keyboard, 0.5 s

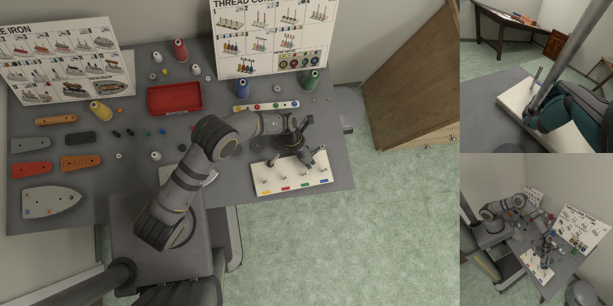R 281 1061 200, 35 93 13, 35 0 -94, 17, tips 13 24 104, 19 54 106, 4 52 105. Base. Camera 1095, 0 98 20, 100 0 0

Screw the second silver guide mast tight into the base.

> e16 x16
